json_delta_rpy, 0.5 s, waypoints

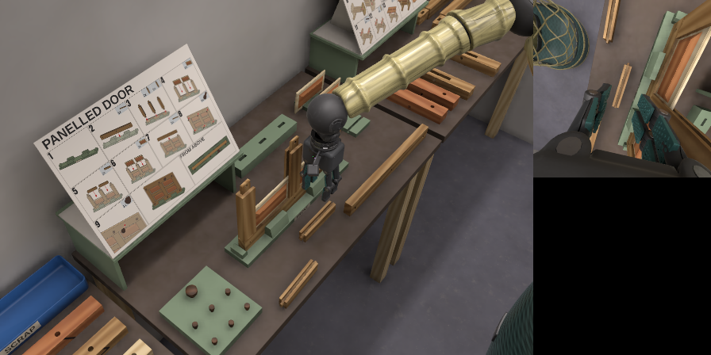R 686 -121 173, 0 -1 -100, 100 -7 0, 46. Camera 285 661 1187, 38 -54 -75, -81 -58 0

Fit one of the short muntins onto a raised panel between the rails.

{"arm": {"position": {"x": 0.4, "y": -0.2, "z": -147.1}, "rotation": {"roll": 0.5, "pitch": -0.5, "yaw": 0.5}}}
